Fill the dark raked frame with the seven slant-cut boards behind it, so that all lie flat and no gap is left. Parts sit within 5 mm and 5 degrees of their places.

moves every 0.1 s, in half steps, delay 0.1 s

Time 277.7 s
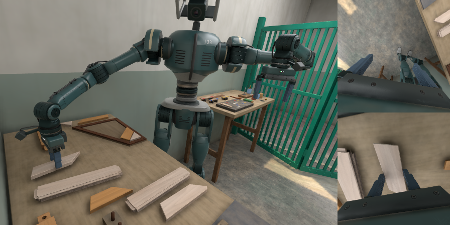C520 R399612396501600499427501568051e418534465 L609540427499600501400499510110e665498473

R529448567500484497500e439460584
R545470597500476497500
R551488614501474496500
R553494616501472496500
R551498614499472494500
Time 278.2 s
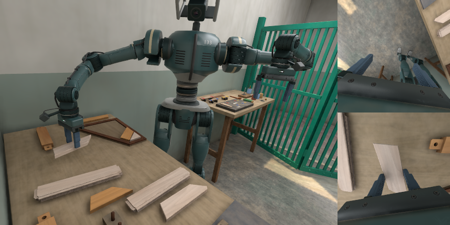C520 R408602417501600498416502555051e404524487 L609539427499600501400499510110e665498473

R551500614499472494500
R552500617501474496500
R551500614501474496500
R551502614499472494500
R550504613499472494500
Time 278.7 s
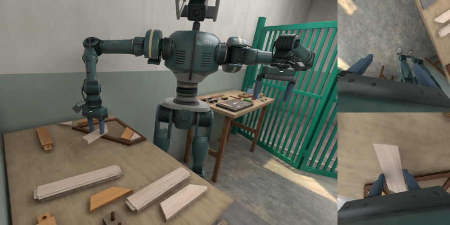C520 R422602447505600498406505533051e399506504 L609539427499600501400499510110e665498473

R550508613500472497500
R551510612500474497500
R543508595498478496500
R533508575500482497500
R524506551500488497500
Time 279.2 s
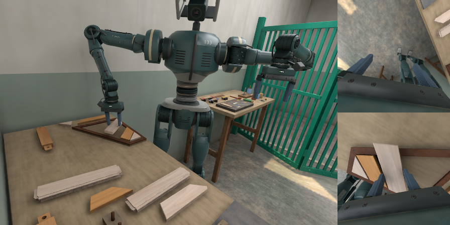C520 R435604474508600498401508510051e399491509 L609539427499600501400499510110e665498473

R516506532501492498500
R506504515
R502506507
hold
hold
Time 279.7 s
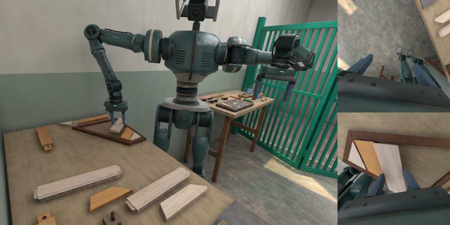C520 R438606480509600499401509505051e399491510 L609539427499600501400499510110e665498473

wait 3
R498510499
R498520499499500502500
R500526500
R500526500
R499524502
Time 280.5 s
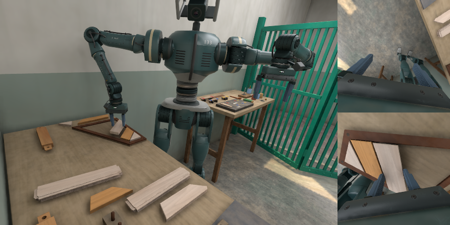C520 R437609479508600499400508505051e399494509 L609539427499600501400499510110e665498473

R502518501
R508510496
R516504489
R517500488
R513500492500500500510
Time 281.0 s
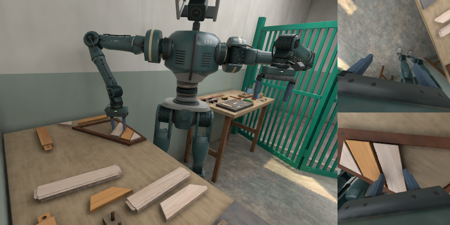C520 R439613479508600499400508505051e398499508 L609539427499600501400499510110e665498473

R505500496500500500507
hold
hold
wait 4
R499500502
hold
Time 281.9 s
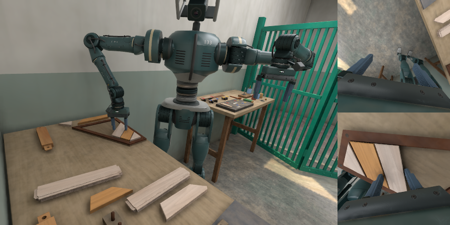C520 R440614478508600499400508505058e398501508 L609539427499600501400499510110e665498473

hold
hold
R499486502500500500505
R493470502500502500500
R466464505500510500500
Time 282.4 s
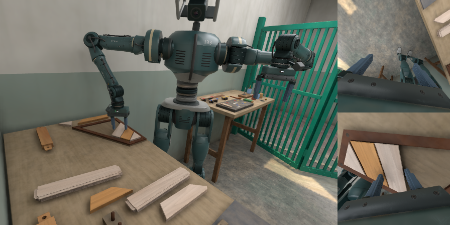C520 R440612478508600499400508506062e398500508 L609539427499600501400499510110e665498473

R436464509502520501500
R406470514503528502500e511428518
R391476518503532502500e512430517
R383480519500534503500
R381486520502536504500
